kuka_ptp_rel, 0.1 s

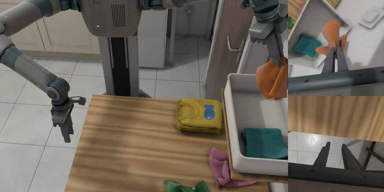R joints 102 28 -119 97 90 -63 -18, 658 -151 132, 13 -1 -99, 99 -7 13, 37. L joints 130 45 -110 58 79 -111 -137, 657 607 567, 8 45 -89, -68 68 28, 8. Torso joints 725. Base. Camera 1388 198 1184, -68 -2 -74, -2 100 -1

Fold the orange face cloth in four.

L: PTP_REL {A1 -0.07, A2 -0.88, A3 -3.08, A4 -0.81, A5 1.70, A6 0.52, A7 -2.82}
L: GRIP(5.4)
